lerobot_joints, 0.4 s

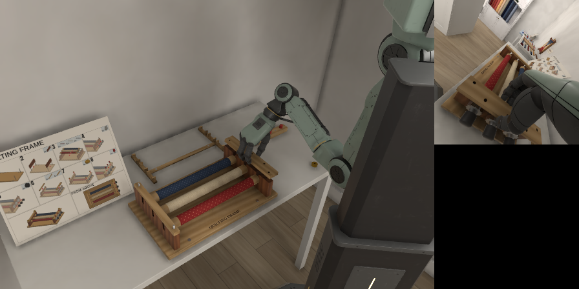R joints -34 2 108 40 -105 -86, 323 316 953, 7 8 -99, -65 76 2, 35, tips 20 23 149, 32 77 150, 8 78 150, -13 51 67. Torso joints 789. Base. Camera -752 396 1871, 77 4 -63, 8 -100 4
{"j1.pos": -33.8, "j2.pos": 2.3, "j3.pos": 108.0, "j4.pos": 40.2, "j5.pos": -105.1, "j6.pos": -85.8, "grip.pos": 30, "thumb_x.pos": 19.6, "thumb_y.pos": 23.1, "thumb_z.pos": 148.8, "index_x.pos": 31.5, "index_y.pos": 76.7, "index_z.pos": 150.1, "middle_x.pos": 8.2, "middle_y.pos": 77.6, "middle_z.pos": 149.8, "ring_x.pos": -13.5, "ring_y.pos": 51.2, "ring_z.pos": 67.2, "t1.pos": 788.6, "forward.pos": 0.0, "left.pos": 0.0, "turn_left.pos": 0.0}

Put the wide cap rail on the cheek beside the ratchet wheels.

{"j1.pos": -33.8, "j2.pos": 2.2, "j3.pos": 107.3, "j4.pos": 40.0, "j5.pos": -104.4, "j6.pos": -86.4, "grip.pos": 18, "thumb_x.pos": 21.9, "thumb_y.pos": 52.1, "thumb_z.pos": 141.8, "index_x.pos": 29.2, "index_y.pos": 61.9, "index_z.pos": 145.3, "middle_x.pos": 7.4, "middle_y.pos": 64.8, "middle_z.pos": 144.8, "ring_x.pos": -13.4, "ring_y.pos": 51.2, "ring_z.pos": 67.1, "t1.pos": 788.6, "forward.pos": 0.0, "left.pos": 0.0, "turn_left.pos": 0.0}
